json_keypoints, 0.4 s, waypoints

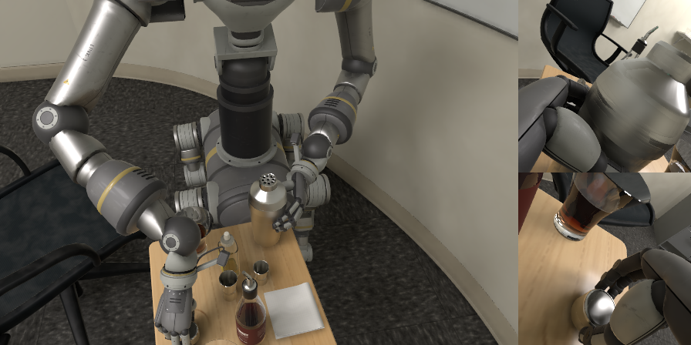R 649 -201 681, 0 0 -100, 97 -26 0, 36, tips 13 13 105, 20 62 105, 5 60 105, -8 34 56, -18 33 50. L 443 -8 762, 25 -93 -26, -97 -25 -3, 77, tips 13 7 104, 17 -86 105, 3 -80 105, -10 -81 102, -23 -80 90. Camera 968 -117 1431, -69 12 -72, 16 99 0
{"right": {"points": [648.7, -200.9, 800.5, 622.1, -193.6, 680.4, 676.4, -208.1, 680.7], "thumb": [12.8, 12.6, 104.7], "index": [19.9, 62.2, 105.3], "middle": [5.0, 60.5, 105.4], "ring": [-8.4, 33.7, 55.8], "little": [-17.5, 32.7, 50.3]}, "left": {"points": [413.0, 103.9, 793.4, 396.1, -20.2, 760.4, 490.3, 4.4, 763.6], "thumb": [12.6, 6.9, 104.1], "index": [17.4, -86.2, 104.8], "middle": [3.5, -80.0, 105.0], "ring": [-10.3, -81.1, 102.4], "little": [-23.0, -80.0, 89.7]}}

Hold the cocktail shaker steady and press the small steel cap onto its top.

{"right": {"points": [645.1, -203.4, 811.4, 627.5, -198.6, 691.3, 663.7, -208.2, 691.5], "thumb": [13.9, 35.9, 99.3], "index": [18.9, 50.4, 103.2], "middle": [5.0, 51.5, 101.9], "ring": [-8.3, 33.7, 52.4], "little": [-16.7, 32.8, 46.9]}, "left": {"points": [412.9, 103.9, 793.4, 406.3, -17.5, 760.7, 480.2, 1.8, 763.2], "thumb": [13.5, -19.9, 106.1], "index": [17.4, -71.1, 107.0], "middle": [3.5, -72.7, 105.2], "ring": [-10.3, -76.1, 102.3], "little": [-23.7, -77.8, 90.4]}}
